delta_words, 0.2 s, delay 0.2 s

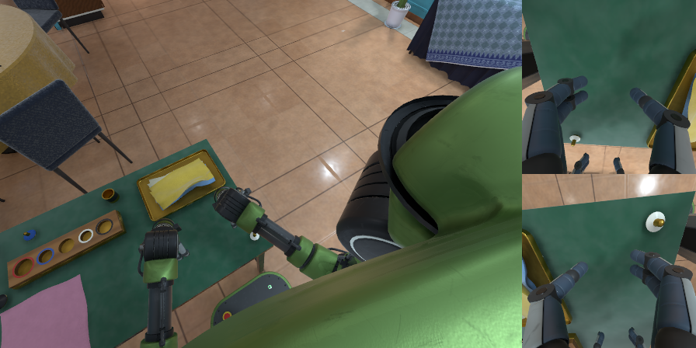R -111 810 299, 0 100 0, 53 0 -85, 60, tips 0 -39 145, 12 38 147, -12 38 147. L -283 810 193, 0 100 0, -53 0 85, 60, tips 0 39 145, 12 -38 147, -12 -38 146. Base. Head -32 60. Camera 902, 0 87 50, 100 0 0

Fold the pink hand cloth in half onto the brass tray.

R left 1 up 1 near 1 tipaway 0 open 1t500500501i500501500m500500500 L left 1 near 1 tipaway 0 open 1t500500501i500499500m500499500 B500546501 E501500
